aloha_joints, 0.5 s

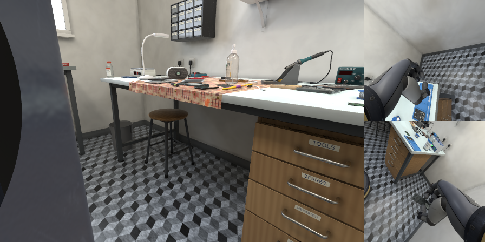R joints 34 27 -17 89 69 -90 -52, 547 -190 887, 1 5 -100, 26 96 5, 9, tips 17 28 107, 18 61 109, 6 44 68, -10 41 60, -21 40 55. L joints 60 74 -73 134 46 -64 57, 445 250 938, 0 0 -100, -99 17 0, 3, tips 18 -34 107, 18 -60 108, 7 -44 74, -10 -40 66, -21 -39 60. Torso joints 703. Base. Camera -46 37 856, -6 96 -29, 100 6 0
[1.052, 1.293, -1.275, 2.332, 0.800, -1.118, 0.994, 0.03, 0.018, -0.034, 0.107, 0.018, -0.060, 0.108, 0.007, -0.044, 0.074, -0.010, -0.040, 0.066, -0.021, -0.039, 0.060, 0.586, 0.479, -0.296, 1.550, 1.198, -1.578, -0.905, 0.10, 0.017, 0.028, 0.107, 0.018, 0.061, 0.109, 0.006, 0.044, 0.068, -0.010, 0.041, 0.060, -0.021, 0.040, 0.055, 0.703, 0.000, 0.000, 0.000]

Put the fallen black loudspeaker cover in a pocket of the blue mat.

[1.052, 1.293, -1.275, 2.334, 0.799, -1.119, 0.995, 0.03, 0.018, -0.034, 0.107, 0.018, -0.060, 0.108, 0.006, -0.044, 0.075, -0.010, -0.040, 0.066, -0.021, -0.039, 0.060, 0.584, 0.479, -0.296, 1.553, 1.197, -1.577, -0.903, 0.06, 0.018, 0.029, 0.105, 0.018, 0.058, 0.107, 0.006, 0.044, 0.068, -0.010, 0.041, 0.060, -0.021, 0.040, 0.055, 0.703, 0.000, 0.000, 0.316]
